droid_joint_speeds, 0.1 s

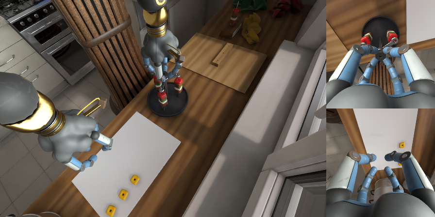R joints 70 67 -100 102 65 -86 78, 624 -408 190, 0 0 -100, 73 -68 0, 42, tips 0 -31 179, 30 0 179, 0 31 179, -31 0 179. L joints 16 88 -118 105 79 -64 -137, 550 -45 190, 0 0 -100, 64 -77 0, 26, tips 0 24 179, 24 0 178, 0 -22 178, -22 1 178. Torso joints 526. Camera 904 -295 637, -44 26 -86, 66 74 -11

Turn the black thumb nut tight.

[0.00, 0.00, 0.00, 0.00, 0.00, 0.00, 0.00, 0.79, 0.000, 0.000, 0.000, 0.000, 0.000, 0.000, 0.000, 0.000, 0.000, 0.000, 0.000, 0.000, -0.03, 0.00, 0.00, -0.02, 0.02, -0.03, 0.05, 0.94, 0.000, 0.035, 0.017, 0.045, -0.009, 0.022, -0.005, -0.046, 0.024, -0.052, 0.005, 0.030, 0.000]
